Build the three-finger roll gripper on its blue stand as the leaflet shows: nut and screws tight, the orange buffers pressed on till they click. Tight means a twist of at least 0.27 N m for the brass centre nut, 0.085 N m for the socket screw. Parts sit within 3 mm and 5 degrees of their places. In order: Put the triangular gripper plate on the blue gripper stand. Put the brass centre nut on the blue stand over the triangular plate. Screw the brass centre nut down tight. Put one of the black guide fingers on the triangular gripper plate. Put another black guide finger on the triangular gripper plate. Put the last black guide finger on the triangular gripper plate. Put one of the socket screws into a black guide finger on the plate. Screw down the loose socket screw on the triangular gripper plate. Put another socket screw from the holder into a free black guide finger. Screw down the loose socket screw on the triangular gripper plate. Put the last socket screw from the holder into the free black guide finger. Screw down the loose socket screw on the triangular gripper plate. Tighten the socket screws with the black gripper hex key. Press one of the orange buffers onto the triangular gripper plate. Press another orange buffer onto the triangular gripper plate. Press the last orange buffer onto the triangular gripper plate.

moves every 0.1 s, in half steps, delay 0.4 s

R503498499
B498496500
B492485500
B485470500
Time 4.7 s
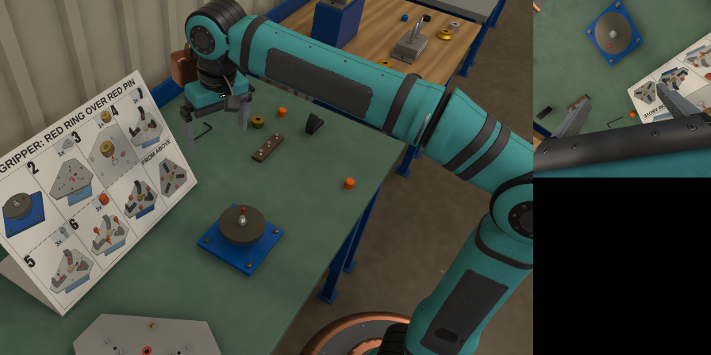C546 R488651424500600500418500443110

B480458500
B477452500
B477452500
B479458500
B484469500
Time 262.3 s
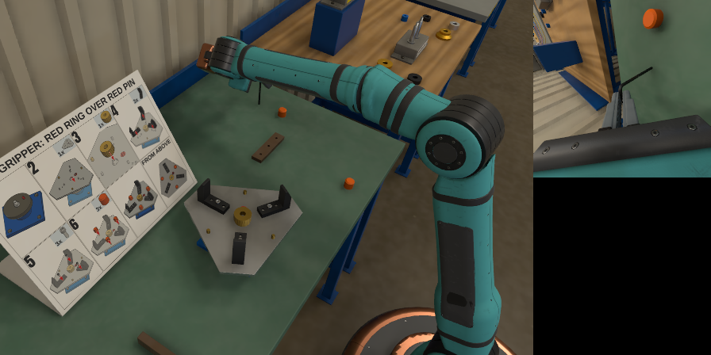C546 R507683529528566570475575439005

R503504497456502518500
R503504497456502518500
R503504497456500518500
R503504499456500518500
R504502500456500517500
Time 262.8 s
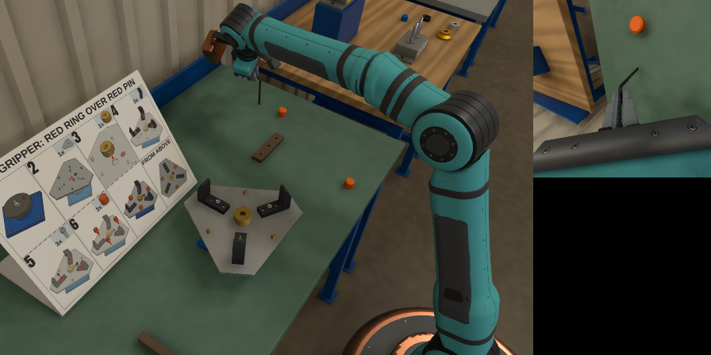C546 R507684529518588544467548418005

R504502500462500514500
R504502500472500510500
R503502497482500506500
hold
hold
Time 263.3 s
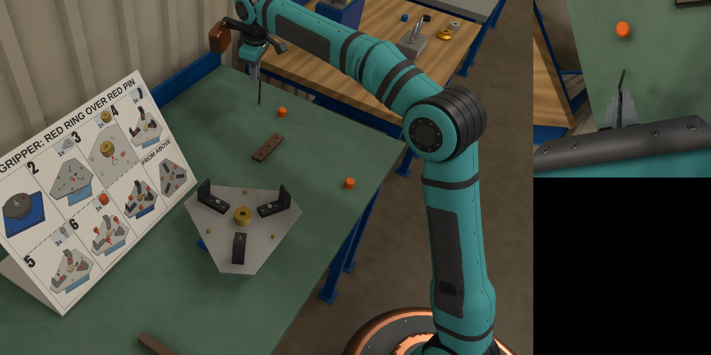C546 R507684528504599510463511408004

hold
R508478490500500500490
R514456478500498500500
R525434439500490500500
R535430400500482500500
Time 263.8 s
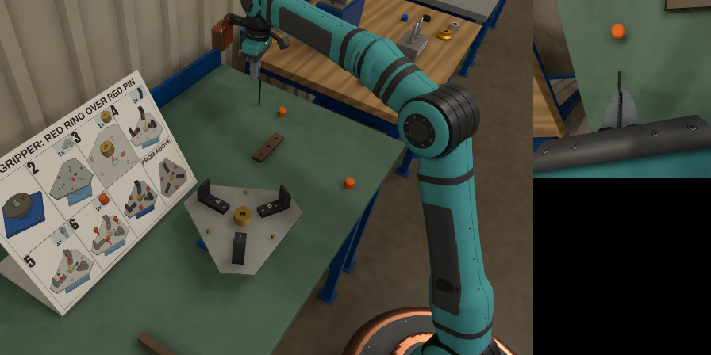C546 R507684528500600500463500407004

R537428368500474500500
R530428354498472499500
R517432349498470499500
R509434348497468501500
R500436344497466501500
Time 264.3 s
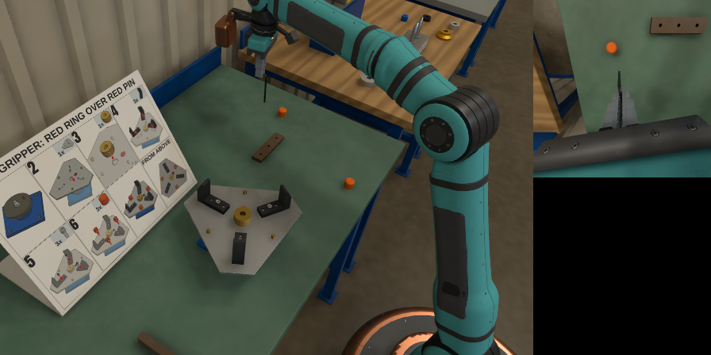C546 R511674517500600500469500405004

R494438344497464501500
R485444342497464501500
R477448341497464501500
R471454341497464501500
R464458342498464499500
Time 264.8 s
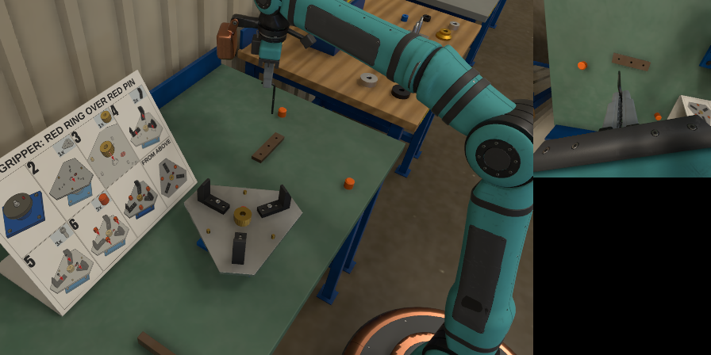C546 R514661487499600500491500400004

R457466343498464499500
R450474343496462498500
R441484345496464500500
R431496348496464500500
R423514357497466501500
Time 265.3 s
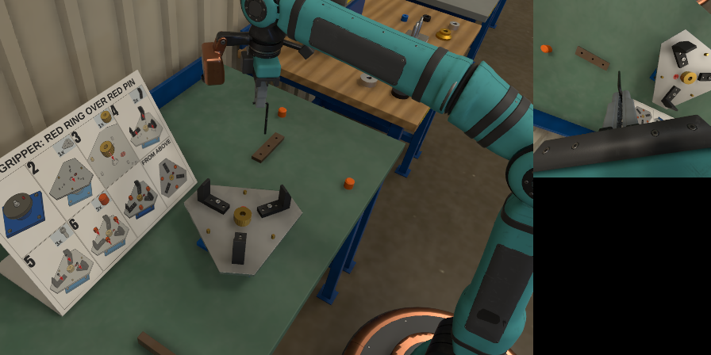C546 R508650450500600499521499402004

R418530369497470501500
R421542393497476501500
R432546420497482501500
R455550453497488501500
R479548478
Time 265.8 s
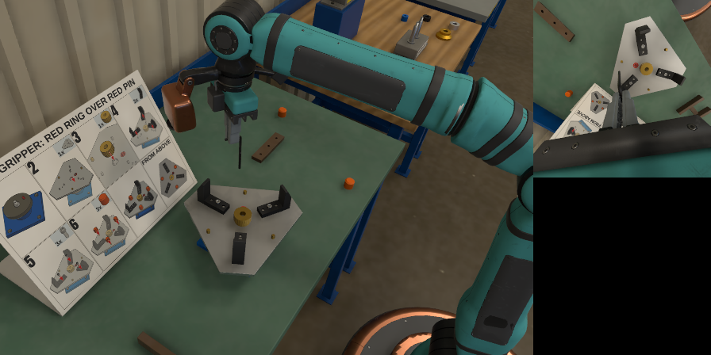C546 R495648420501600498544498410004

R494534493
R501516498
hold
hold
hold
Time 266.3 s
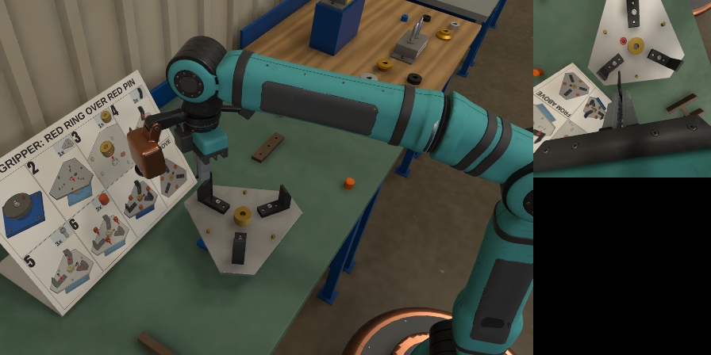C546 R482660404501600497556497417004

hold
R506496502
R508496508
R511496511
R511496511
R511496511
R511496511
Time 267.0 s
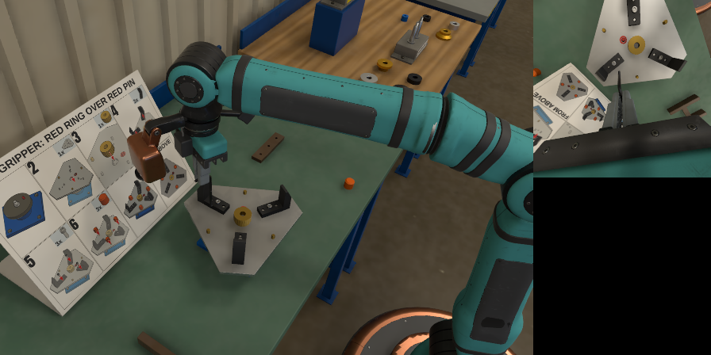C546 R482661403501600497556497417004

R511496511
R511498509
R510498508
R508500508
R507502505
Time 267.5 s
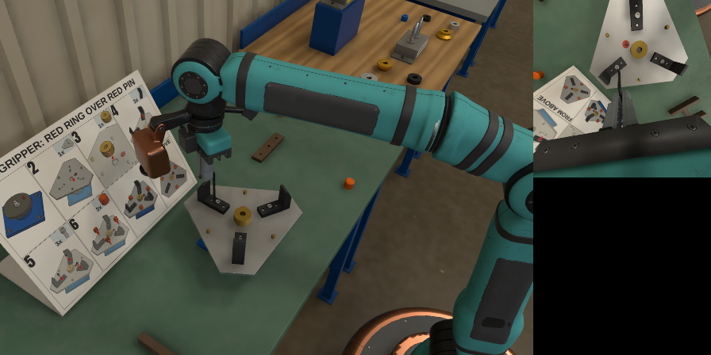C546 R484661406501600497556497417004

R506504502
R504506502
R502506501
R503506499
R503506499
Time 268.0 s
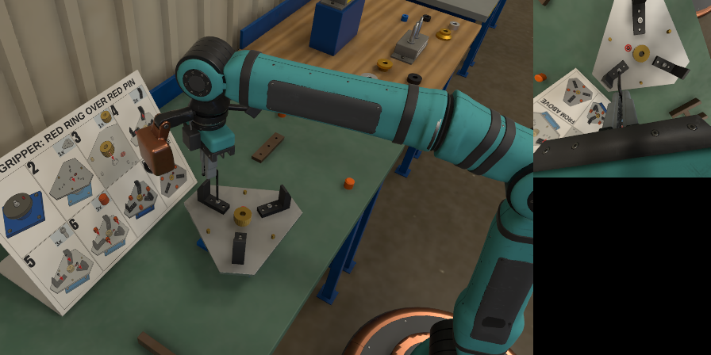C546 R485661408501600497556497417004

R503508499
R503496499
hold
hold
hold
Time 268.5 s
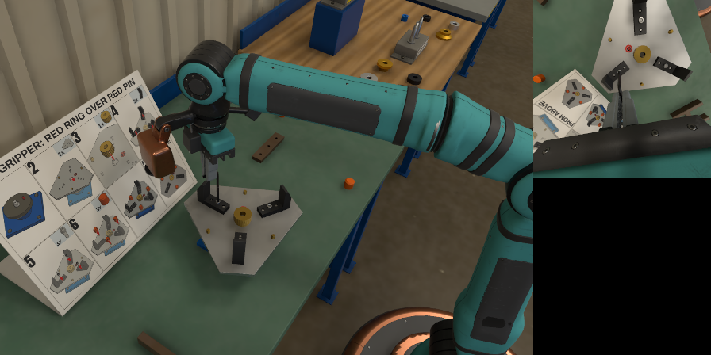C546 R485663408501600497556497417004

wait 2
R502498501500502500500
R502498501500510500500
R501500503500522500500
R500502504502530501500
R500504504502534501500
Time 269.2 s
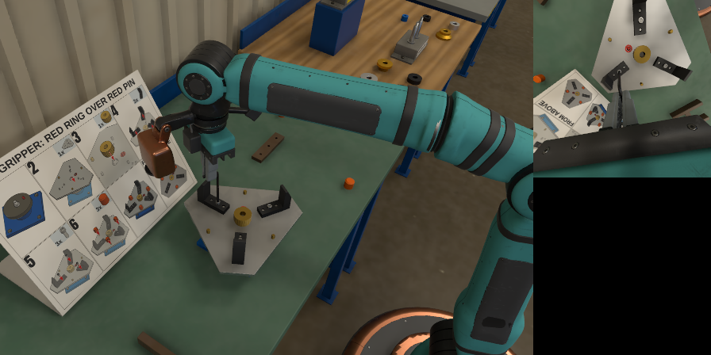C546 R485663408501600497556497417004

R500502504500534500500
R500502504500534500500
R502500505500534500500
R502496505500534500500
R502498505499534502500
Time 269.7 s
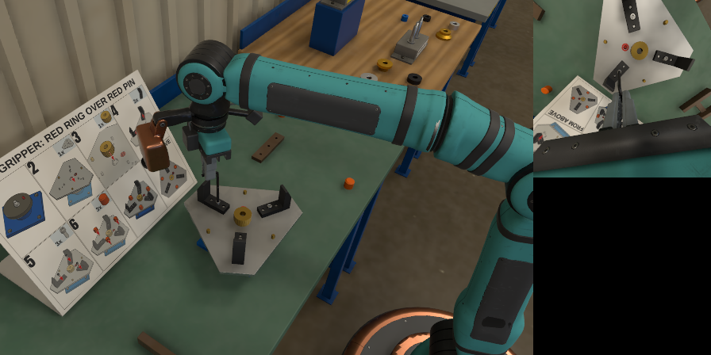C546 R485663409500600497542497409004

R502498505500534500500
R502500505502534501500
R503498499500500500500
hold
hold
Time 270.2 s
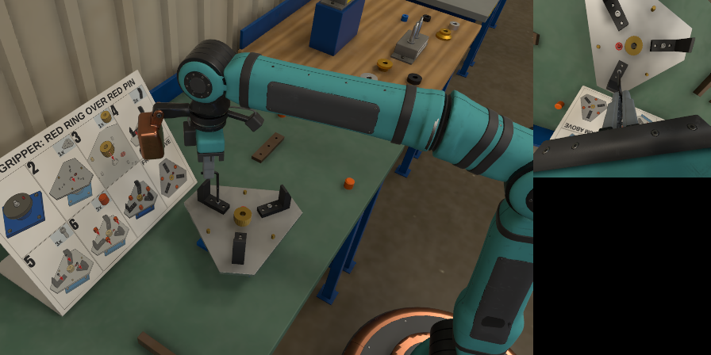C546 R484664410499600497515497401004

hold
hold
R503496499500502500500
R504496502500514500500
R503496503500524500500
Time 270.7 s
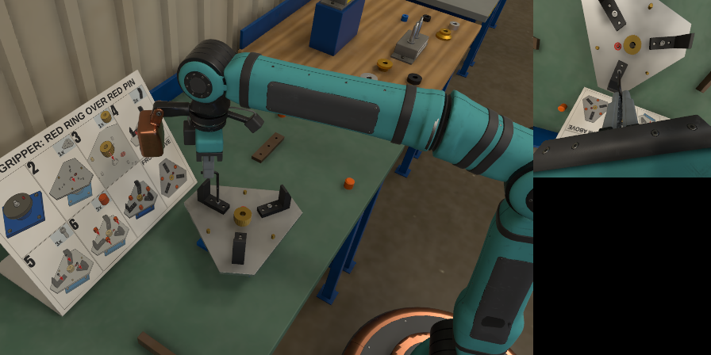C546 R484664410499600497512497401004

R503496503499522502500
hold
R502498501500506500500
hold
hold
hold
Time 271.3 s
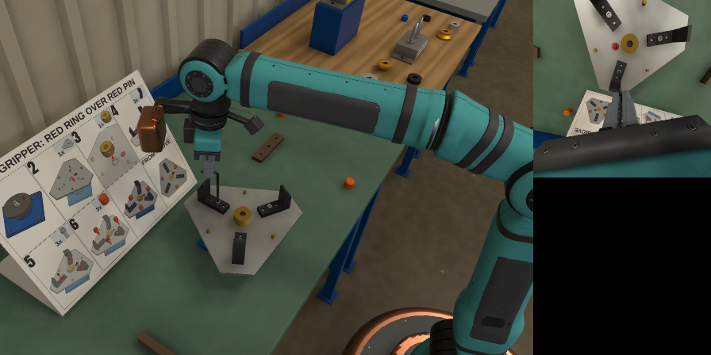C546 R484664411498600497502497400004

R503496497500492500500
R503496497500482500500
R503490497
R503480497500490500500
R506462490500492500500
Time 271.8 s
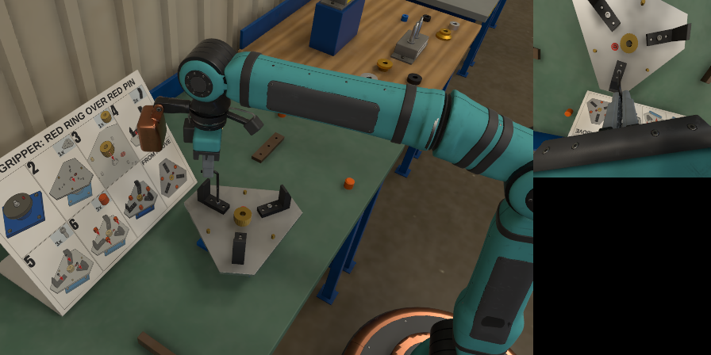C546 R484664411499600497501497400004

R509450478499484502500
R520446448499462502500
R530448417499440502500
R540466393500422500500
R541486387500416500500
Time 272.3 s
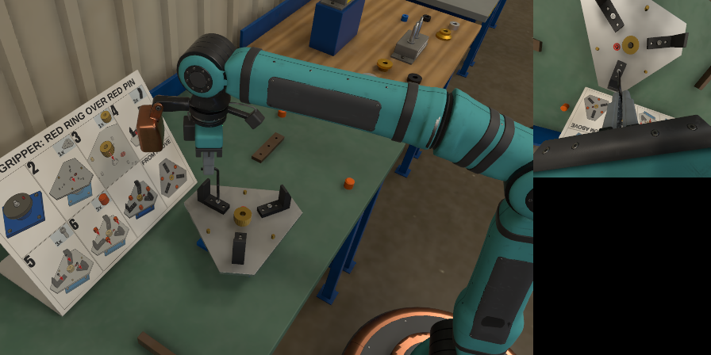C546 R485660410499600497511497401004

R534512402500428500500
R526530426497446501500
R518542458497468501500
R510542480
R505530493
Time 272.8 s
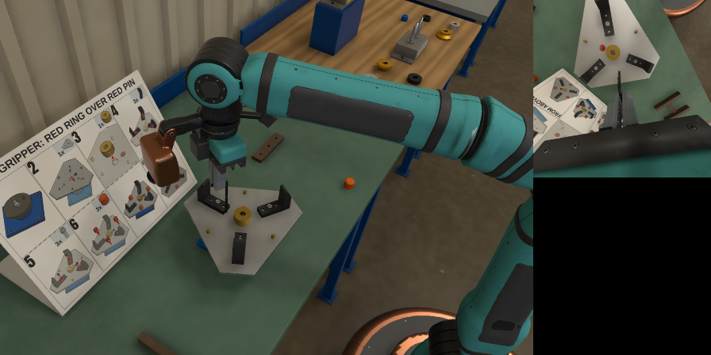C546 R491653390500600497557498418004

R503514499500500500500
R503502499
hold
hold
R504496500
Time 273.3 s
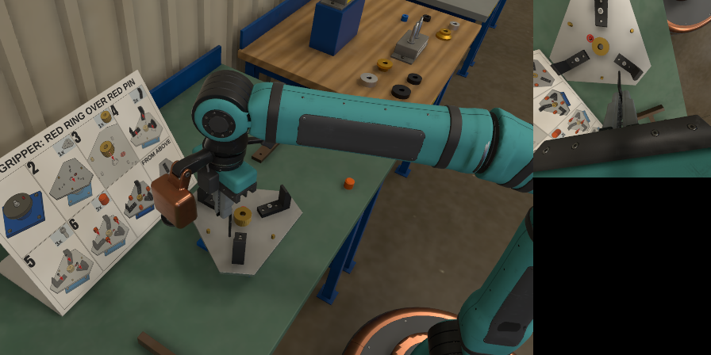C546 R494661383500600496572497430004

R509498499
R513498499
R515496500
R515496500
R515496500
R516496498
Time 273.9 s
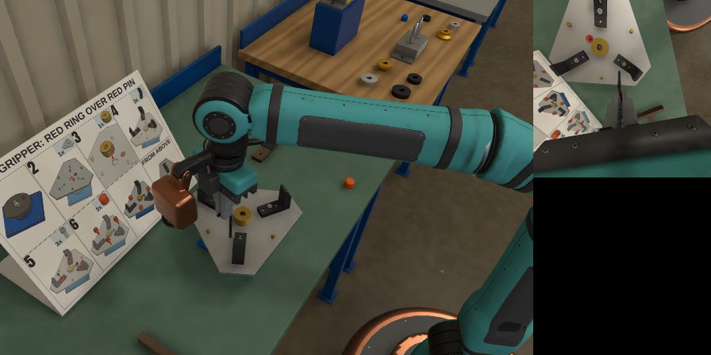C546 R494661383501600496571497430004

R516496498
R516498498
R513500499
R511502500
R507502499
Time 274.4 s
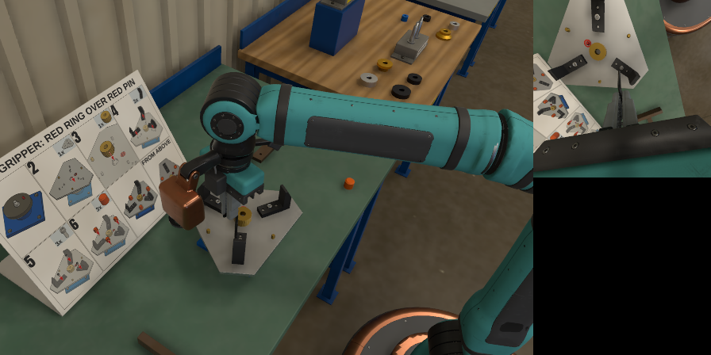C546 R497661383500600496571497430004

R504504500
R503506499
R503508499
R503508499
R503508499
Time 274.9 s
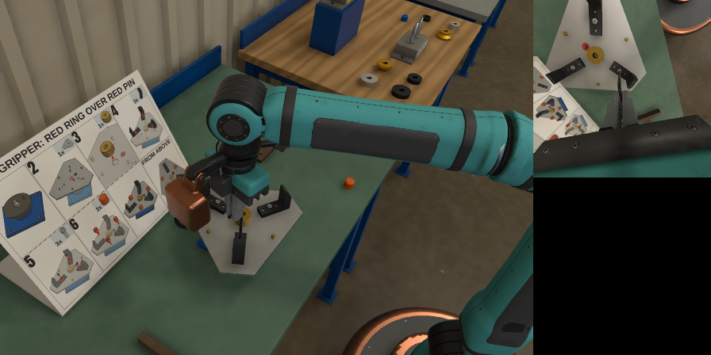C546 R499661383501600496571497430004

R503498499
hold
hold
hold
hold
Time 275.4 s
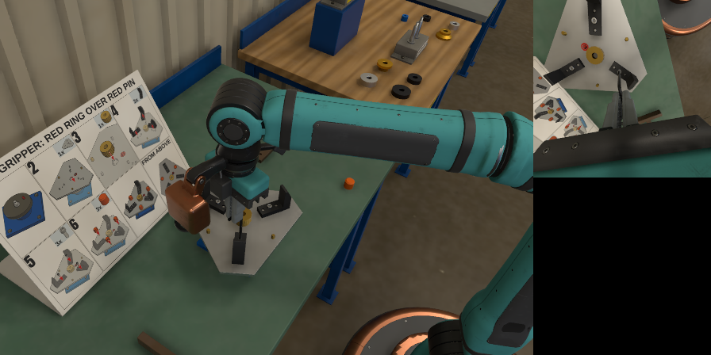C546 R499663383500600497571497430004

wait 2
R502498501500508500500
R501498503500520500500
R501498503500530500500
R500500504500534500500
R500500504500534500500
R500498504500534500500
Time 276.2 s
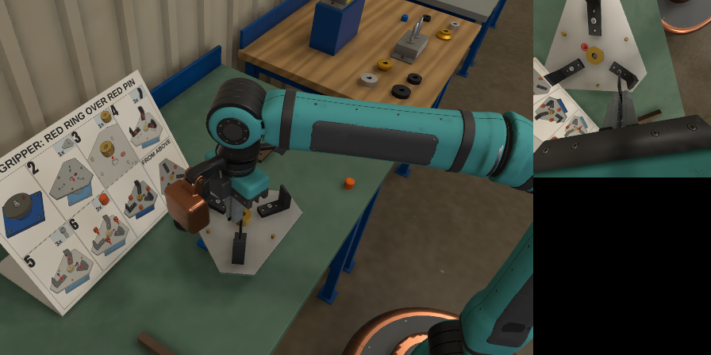C546 R499663383501600497570497428004

R500498504500534500500
R500498504502534501500
R500500504502534501500
R500502504500534500500
R503498497500490500500
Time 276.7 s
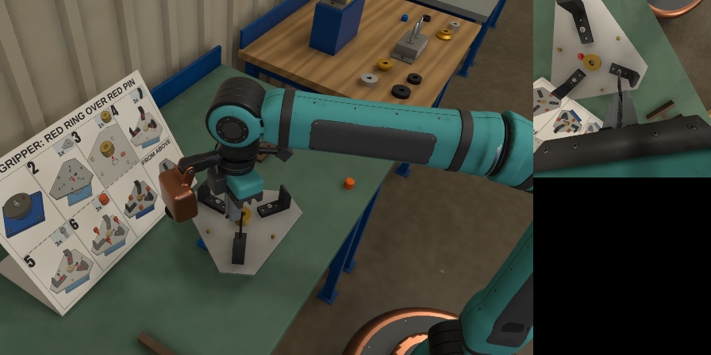C546 R498663384500600496549497413004

hold
hold
hold
hold
R501496503498512499500
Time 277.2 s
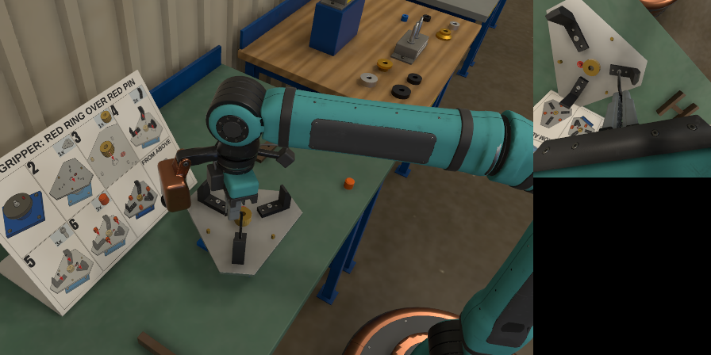C546 R498663384499600497538497407004

R501496503498524499500
R501496503500524500500
hold
hold
hold
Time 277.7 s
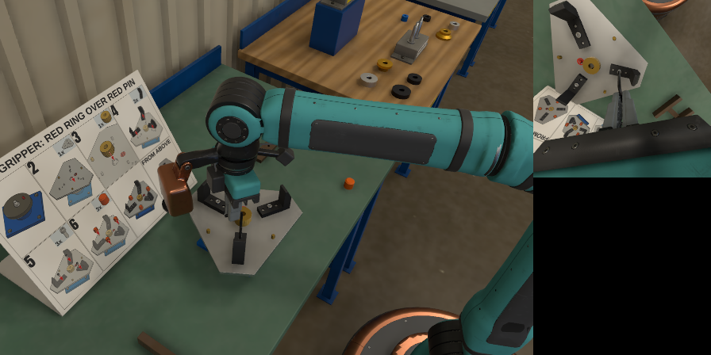C546 R498663384499600496539497408004

hold
R503496499500490500500
R505494498499480502500
R505488498
R506478500500490500500
R511460509500494500500
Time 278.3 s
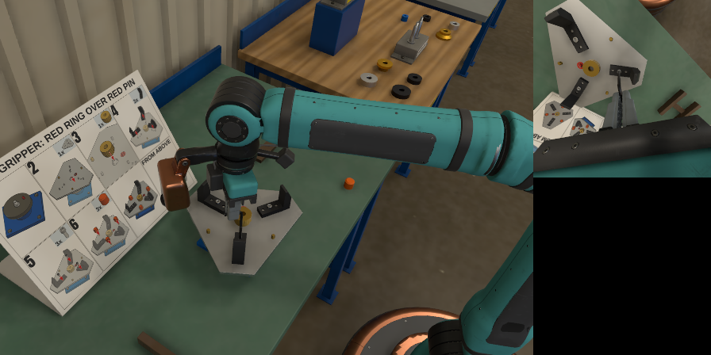C546 R498663385499600497532497405004

R525448523500490500500
R555446551500480500500
R581456577500470500500
R588484584500466500500
R579512576501470498500
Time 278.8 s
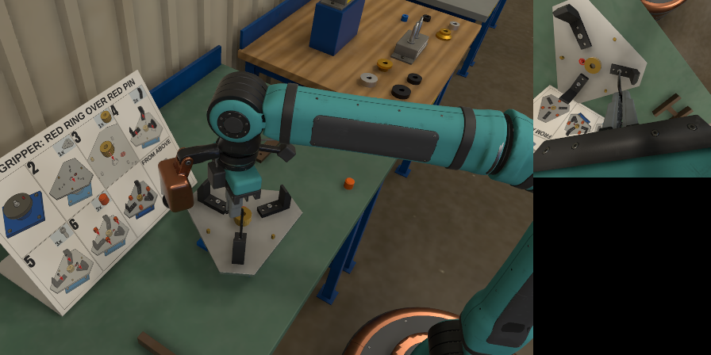C546 R498660385499600496541497409004

R552538547501480498500
R527546524
R510536506
hold
hold
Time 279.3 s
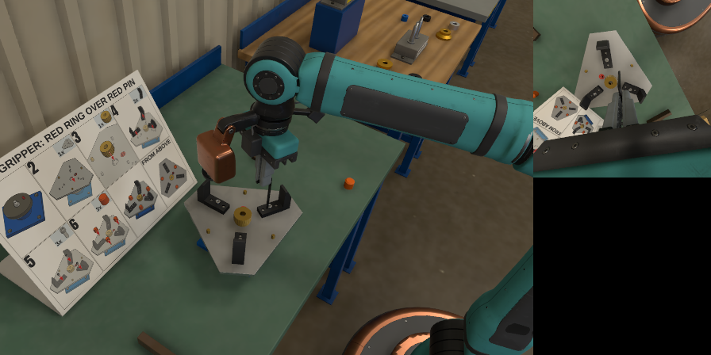C546 R511653398499600496556497417004

hold
hold
R501498503
R498498506
R496498509
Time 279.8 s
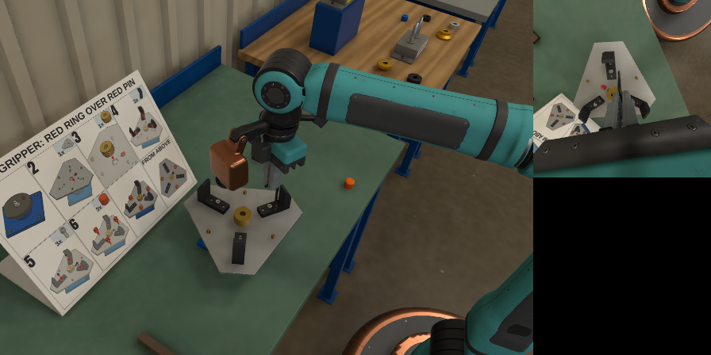C546 R516661402500600496561497421004

R495498511
R497496512
R498496510
R496496509
R496498509
R496500509
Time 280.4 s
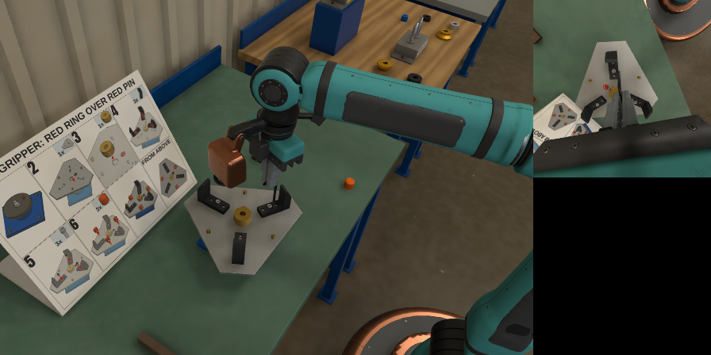C546 R515661404500600496561496421004

R499500508
R500502504
R501504503
R502506501
R503508499
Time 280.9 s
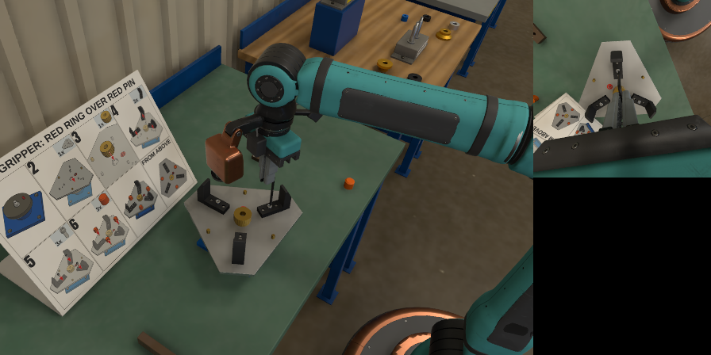C546 R513661406500600496561496421004

R503508499
R503508499
R503508499
R503498499
hold
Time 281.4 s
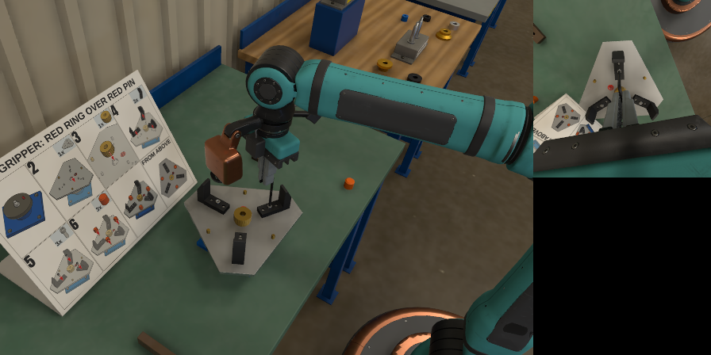C546 R513663407500600496561496421004

hold
hold
hold
hold
R502498501500504500500
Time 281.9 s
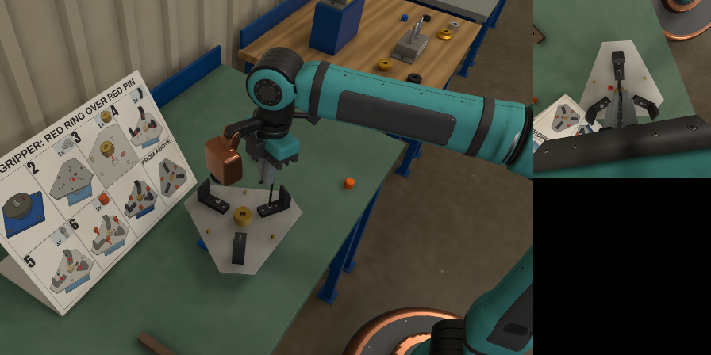C546 R513663407500600496561497421004

R501498503500514500500
R500500504500524500500
R500500504500532500500
R500500504502534501500
R500498504502534501500
R500498504500534500500
R500500504500534500500
R500502504500534500500
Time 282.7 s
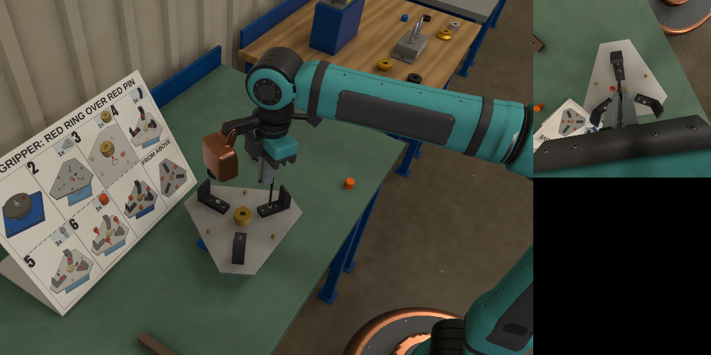C546 R513663407500600496553496416004

R502502505502536501500
R503498497500490500500
hold
hold
hold
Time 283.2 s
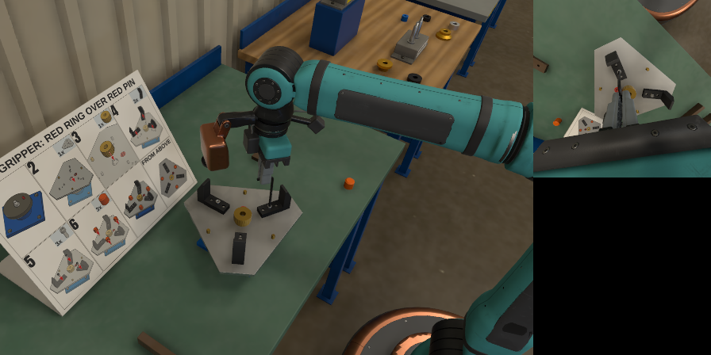C546 R512663408499600496528496404004

hold
R502496501500514500500
R503496503500524500500
R503496503500524500500
hold
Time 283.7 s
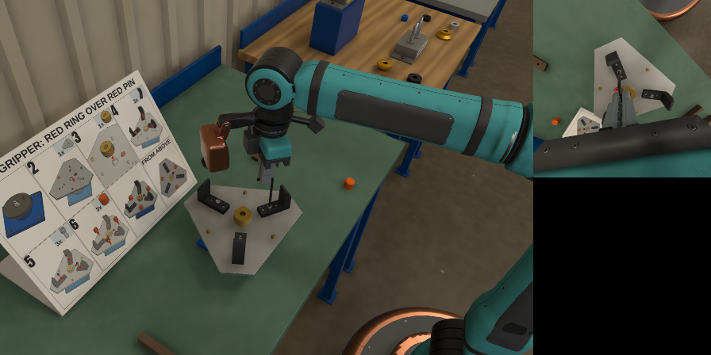C546 R512664408500600496532497405004

R502496501500504500500
hold
hold
R503496499500490500500
R503494497499482502500
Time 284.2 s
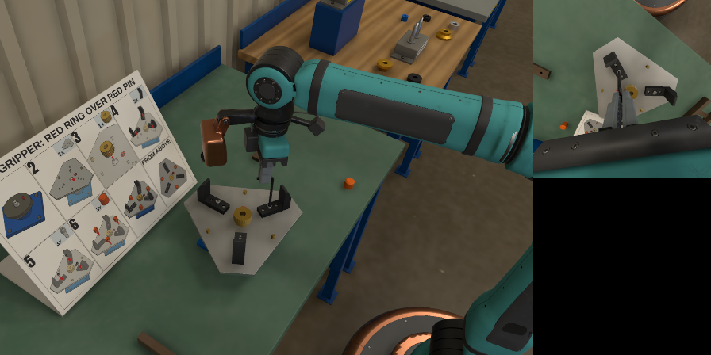C546 R512664409499600496521496402004

R504488495499482502500
R503478499
R497464512497500501500
R488452530495510502500
R468448567488522504500
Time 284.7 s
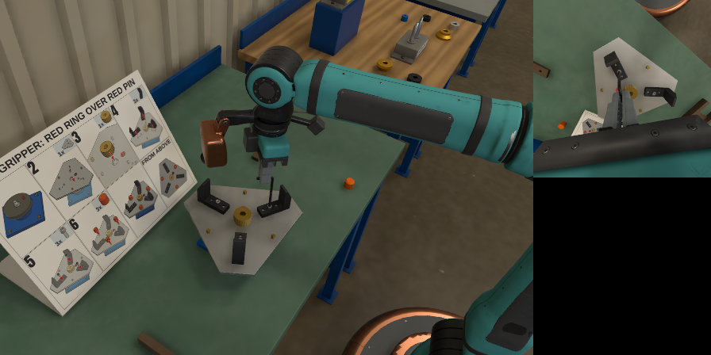C546 R512664409499600496525496403004

R450452599482534506500
R434470628475542507500
R429486639473548508500
R427504645471550507500
R428516643471550507500
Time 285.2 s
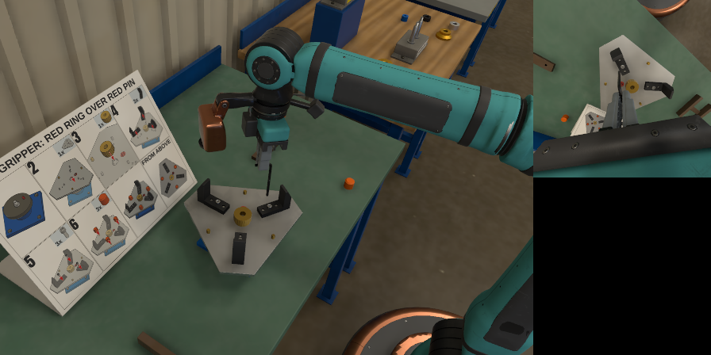C546 R510656413497600493524493403004

R428530643472550506500
R426540641470550505500
R430550638470548505500
R431560634470544505500
R434570628472542506500
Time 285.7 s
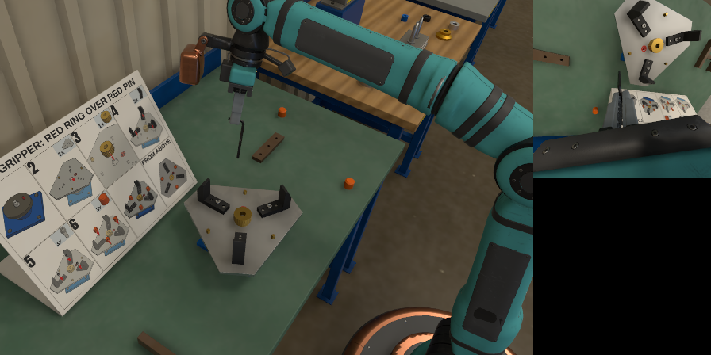C546 R494653442487596475491474404004

R436580623472538504500
R444588609475534503500
R454592589480526502500
R473586556488516502500
R490578528
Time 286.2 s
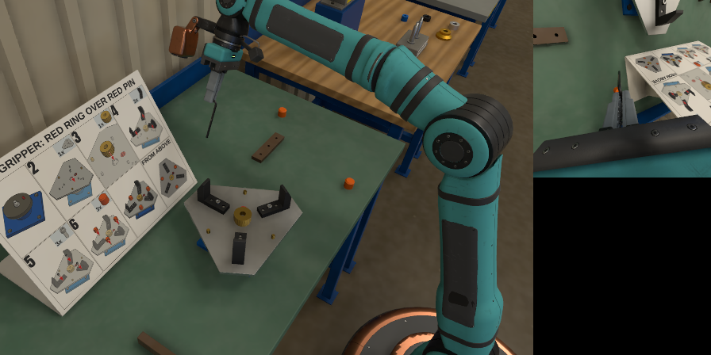C546 R478665472473588461461453421004

R511566520505504498500
R524556525512502492500
R528554531522500483500
R526554530530500476500
R520552524539500469500
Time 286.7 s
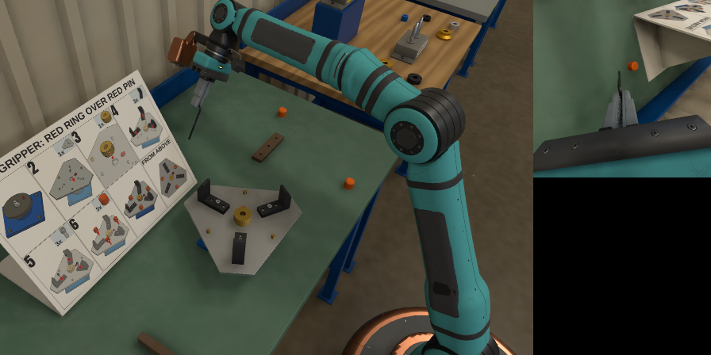C546 R469685490464582455449442436004

R518546518543500464500
R514538512546498463500
R510532508545498465500
R507522505538498472500
R504514502528500479500
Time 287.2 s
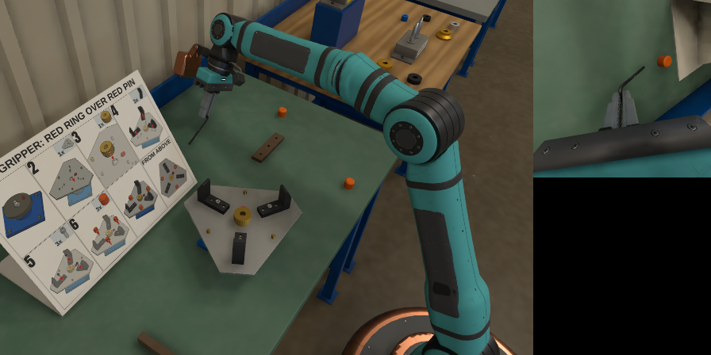C546 R474697496475591469442460429004

R502508501
R503506499
hold
hold
hold
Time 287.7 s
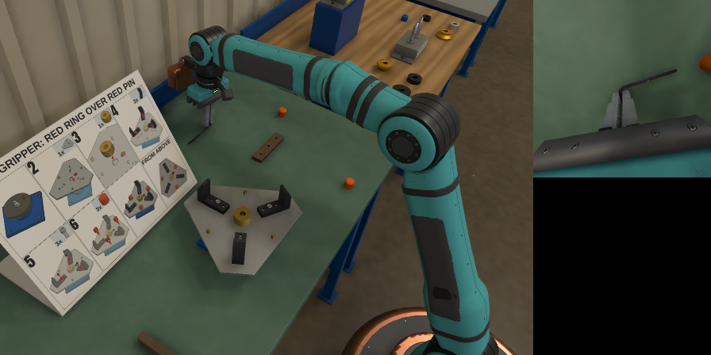C546 R475705498497600497437496422004

R502496501500500500516
hold
hold
R503498499
hold
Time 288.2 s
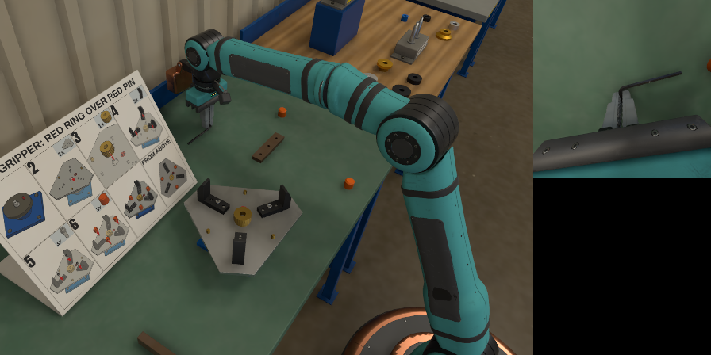C546 R475706498500600499437499422004

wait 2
R503470499
R502444496498494504500
R493430480490466518500
R486436462481434535522
R479450450474410552500
